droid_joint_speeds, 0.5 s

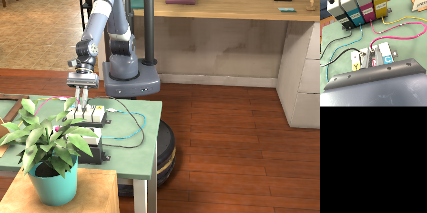R joints 24 28 91 20 16 -25, 602 -212 72, 69 -20 -70, -27 -96 0, 12. Torso joints 326. Base. Camera 1804 -137 802, -83 16 -53, 18 98 0

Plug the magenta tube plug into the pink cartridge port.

[0.00, -0.01, -0.03, -0.05, 0.08, 0.03, 1.00, 0.001, 0.000, 0.000, 0.000]
